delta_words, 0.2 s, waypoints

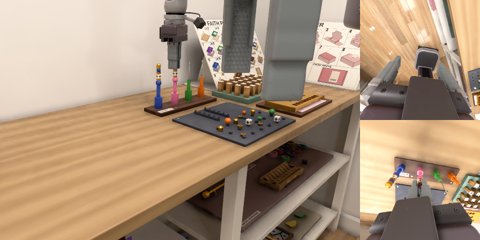R -14 171 1013, 0 100 0, 39 0 92, 11. L 66 49 273, 0 100 0, -15 0 99, 94. Base. Camera 303, 1 33 94, 100 -3 0

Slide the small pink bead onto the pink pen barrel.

R away 1 open 8 L right 0 tipaway 0 B500500500
